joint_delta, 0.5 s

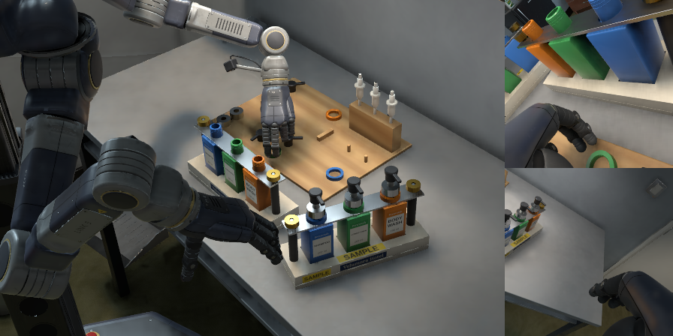R joints 107 57 -40 99 81 -108 -35, 270 -521 384, 0 0 -100, 98 20 0, 96, tips 15 -12 123, 21 106 124, 4 106 125, -13 107 122, -28 104 102. L joints 42 47 -85 53 91 -71 -100, 463 169 36, 0 0 -100, 21 98 0, 48, tips 15 -15 124, 24 -78 125, 6 -78 125, -10 -40 66, -21 -39 59. Torso joints 703. Base. Camera 212 -1287 1160, 10 77 -63, 98 -19 -7

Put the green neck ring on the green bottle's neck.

Rt500500500 L483491508469501510484489t500494500i500506500m500506500r500500500l500500500 B500500500
